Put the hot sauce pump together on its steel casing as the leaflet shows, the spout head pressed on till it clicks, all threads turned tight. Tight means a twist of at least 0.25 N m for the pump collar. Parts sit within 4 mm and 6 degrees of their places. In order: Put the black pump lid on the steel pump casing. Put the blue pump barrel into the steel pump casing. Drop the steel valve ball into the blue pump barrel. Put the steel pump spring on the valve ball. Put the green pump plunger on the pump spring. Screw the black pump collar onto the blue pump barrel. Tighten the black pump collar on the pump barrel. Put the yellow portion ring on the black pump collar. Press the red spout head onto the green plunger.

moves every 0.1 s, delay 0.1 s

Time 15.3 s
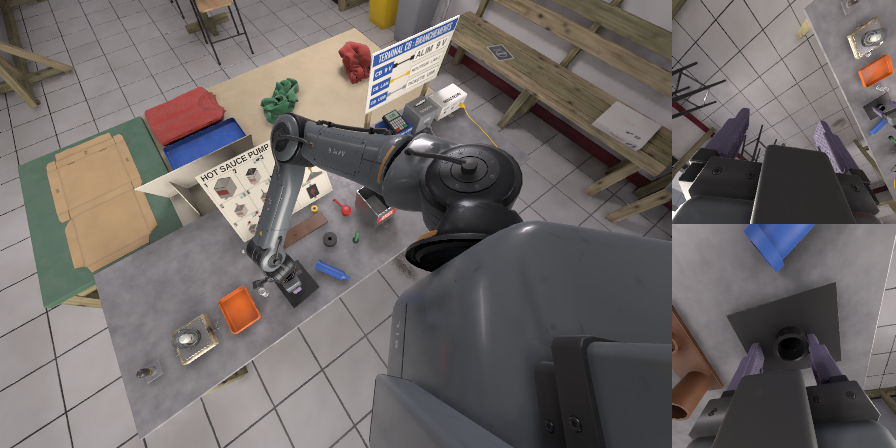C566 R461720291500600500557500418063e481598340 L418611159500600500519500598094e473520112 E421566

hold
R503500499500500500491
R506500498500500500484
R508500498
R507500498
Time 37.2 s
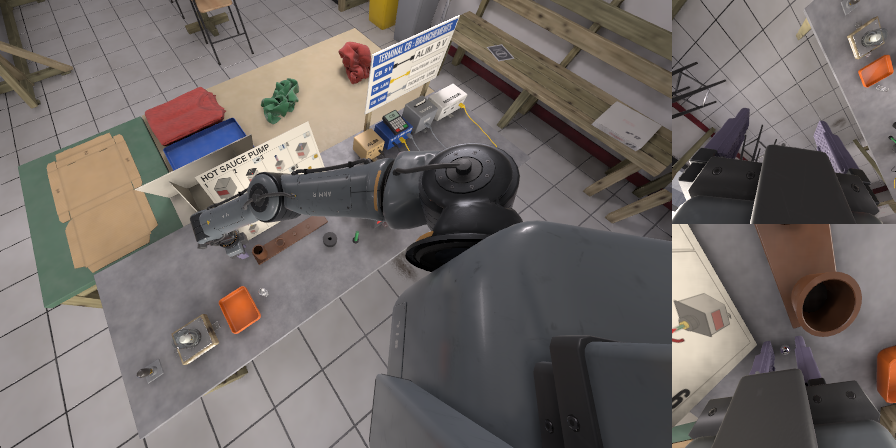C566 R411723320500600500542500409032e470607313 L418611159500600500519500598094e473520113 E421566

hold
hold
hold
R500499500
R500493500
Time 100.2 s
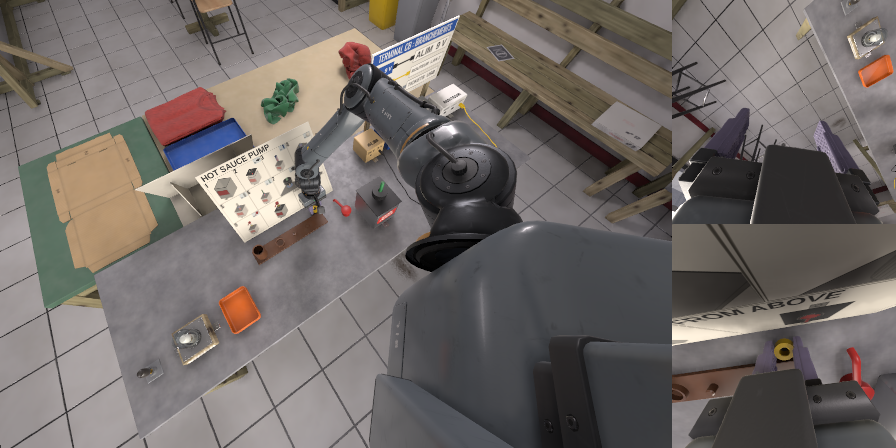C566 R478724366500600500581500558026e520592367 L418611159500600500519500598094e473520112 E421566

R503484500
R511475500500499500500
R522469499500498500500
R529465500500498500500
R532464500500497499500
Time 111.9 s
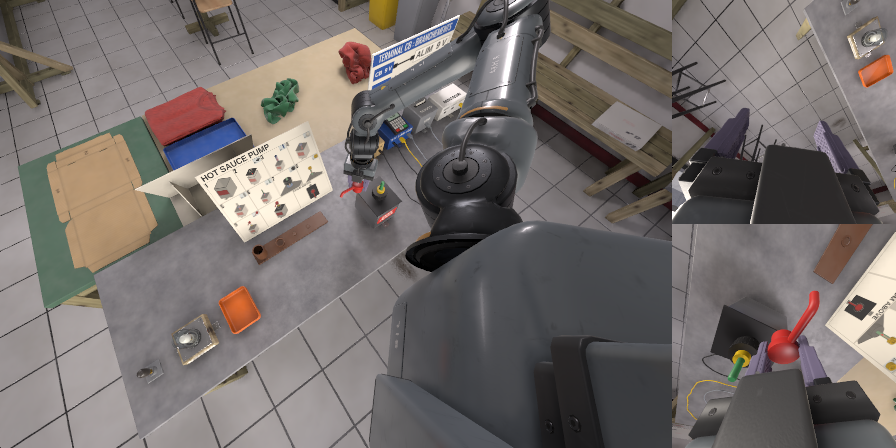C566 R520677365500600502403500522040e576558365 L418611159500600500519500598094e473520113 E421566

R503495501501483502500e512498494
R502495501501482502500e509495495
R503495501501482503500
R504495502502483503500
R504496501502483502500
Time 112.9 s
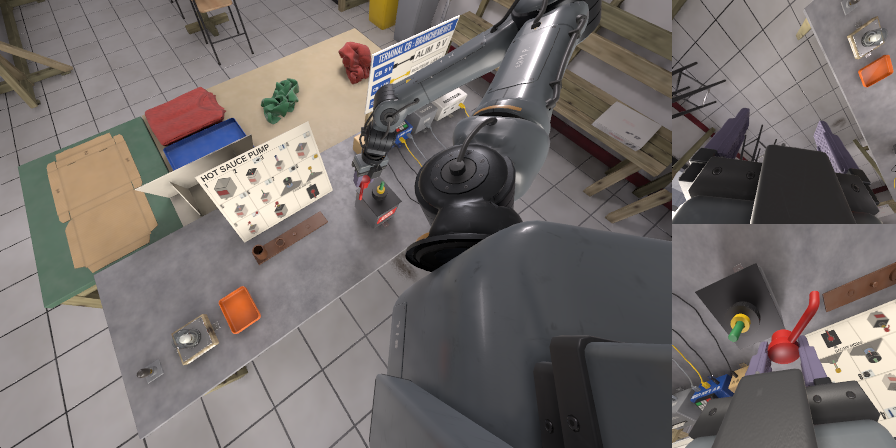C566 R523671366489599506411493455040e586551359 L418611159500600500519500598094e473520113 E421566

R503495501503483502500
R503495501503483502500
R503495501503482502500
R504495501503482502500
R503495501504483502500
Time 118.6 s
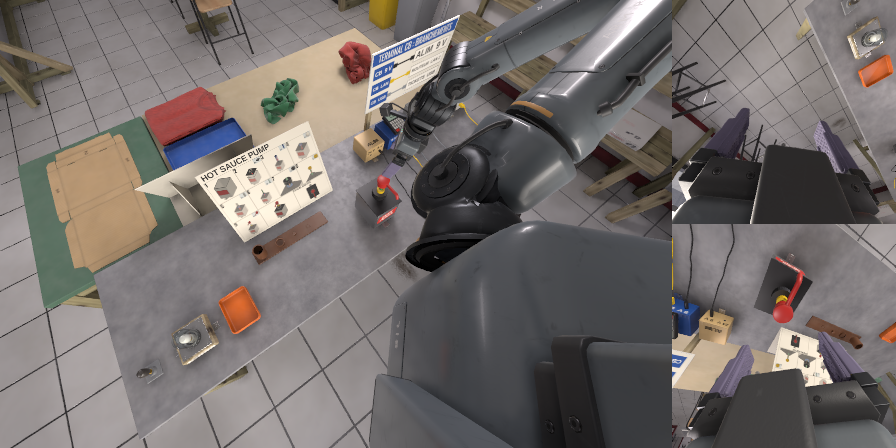C566 R541645365477597509467501406094e595517332 L418611159500600500519500598094e473520113 E421566

hold
hold
hold
hold
hold
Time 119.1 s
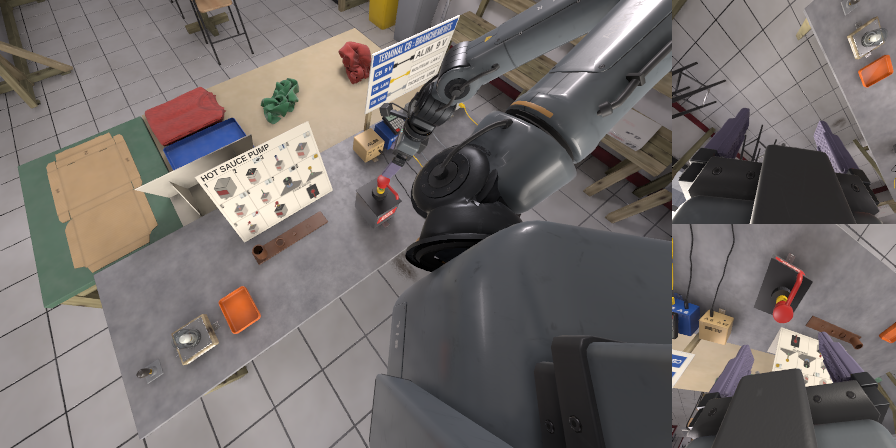C566 R541645365477597509467501406094e595517332 L418611159500600500519500598094e473520113 E421566

done
